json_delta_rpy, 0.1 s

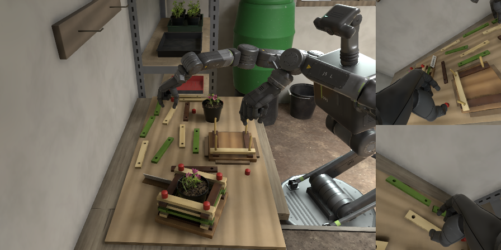R 791 -193 71, 0 0 -100, 89 -46 0, 21, tips 15 22 124, 15 72 125, 6 43 74, -10 40 66, -22 39 60. L 572 191 183, 0 1 -100, -100 1 1, 21, tips 15 -22 125, 15 -73 126, 6 -44 74, -10 -40 66, -21 -39 60. Base. Camera 964 977 709, -18 -83 -53, -97 23 -2

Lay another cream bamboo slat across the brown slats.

{"right": {"position": {"x": -0.1, "y": -0.1, "z": -3.3}}}
